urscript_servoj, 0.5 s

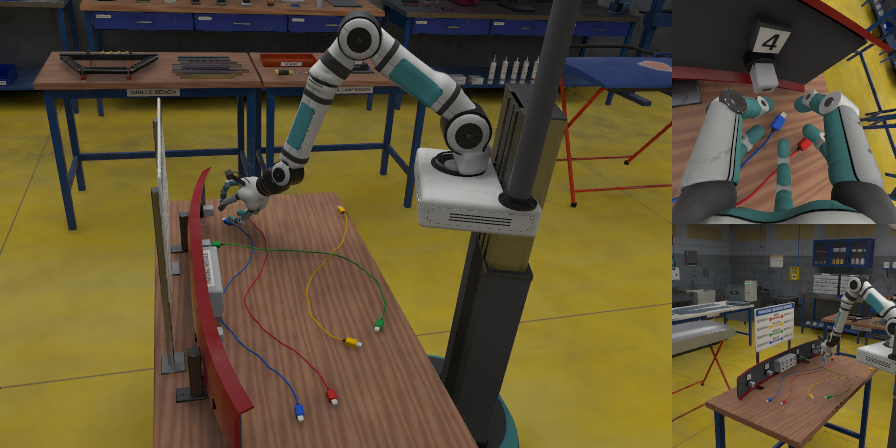R joints -2 48 114 35 -35 95, 687 -58 75, 70 -30 -64, -56 -80 -24, 51, tips 0 -33 147, 32 -10 147, 20 27 147, -21 28 147, -33 -10 147. Torso joints 786. Base. Camera 311 1441 910, 4 -87 -50, -99 -8 7
servoj([-0.0386, 0.8378, 1.9923, 0.6184, -0.6040, 1.6519])
rq_move(172)
set_thumb([0.000, -0.033, 0.147])
set_index([0.032, -0.010, 0.147])
set_middle([0.020, 0.027, 0.147])
set_ring([-0.021, 0.028, 0.147])
set_little([-0.033, -0.010, 0.147])
set_torso([0.786])
set_base([0.000, 0.000, 0.0000])

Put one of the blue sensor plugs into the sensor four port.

servoj([-0.0449, 0.8370, 1.9825, 0.6538, -0.5991, 1.6316])
rq_move(174)
set_ring([-0.020, 0.027, 0.147])
set_little([-0.031, -0.010, 0.147])
set_base([0.000, 0.000, -0.0001])
